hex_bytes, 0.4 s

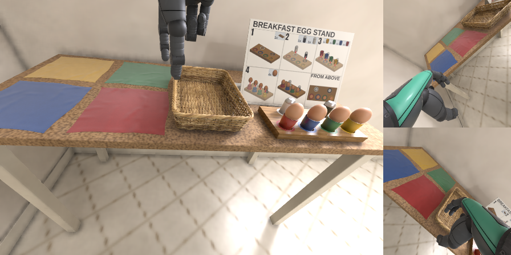R -21 82 259, 1 100 -1, -21 1 98, 58, tips 15 10 124, 24 83 125, 6 83 125, -10 40 66, -22 39 59. L -420 117 20, 1 100 1, -5 1 -100, 62, tips 15 -8 124, 24 -85 126, 6 -85 125, -10 -41 66, -22 -39 59. Base. Head -18 20. Camera 1104, 7 65 76, 99 -11 0

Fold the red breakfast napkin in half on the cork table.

80080080080080080064380080080080080080080080080080080080080080080080080080080080080059D8008008008008008008008008008008008008008008009D2CEF650800800
